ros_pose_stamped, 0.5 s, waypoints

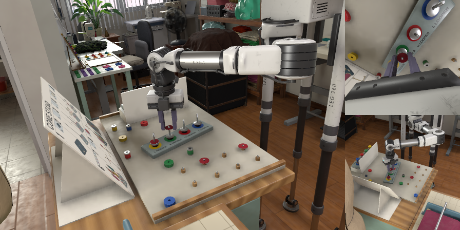R 690 -51 77, 0 -1 -100, -79 62 0, 28. Base. Camera 1040 666 501, -41 -80 -44, -86 50 -10
pose: {position: {x: 0.6900, y: -0.0514, z: 0.0769}, orientation: {x: 0.437, y: -0.899, z: 0.002, w: 0.003}}
gripper: {position: 0.0280}
base: {forward: 0.0000, left: 0.0000, turn_left: 0.000}

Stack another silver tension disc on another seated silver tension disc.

pose: {position: {x: 0.6903, y: -0.0520, z: 0.0518}, orientation: {x: 0.437, y: -0.899, z: 0.001, w: 0.001}}
gripper: {position: 0.0409}
base: {forward: -0.0001, left: 0.0001, turn_left: 0.000}
